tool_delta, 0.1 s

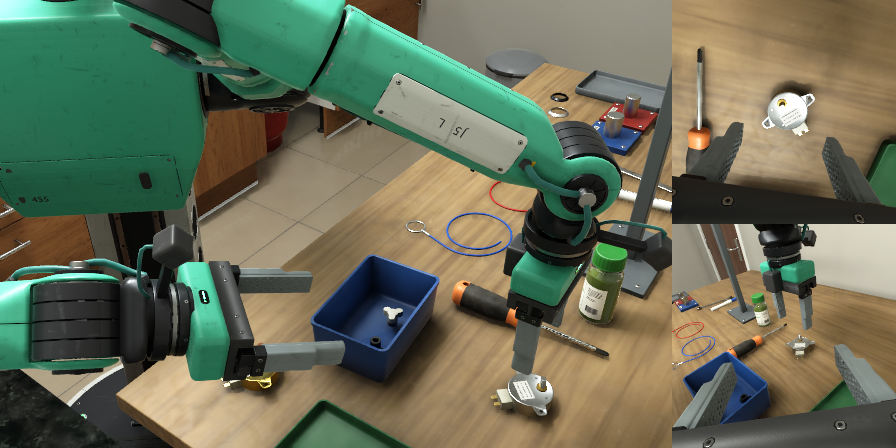R -26 461 508, 92 24 30, 31 0 -95, 92. L 212 547 566, 0 100 0, -56 0 -83, 74. Camera 641, -1 58 82, 100 1 0

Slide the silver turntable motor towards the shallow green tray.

R500500500 L500500502
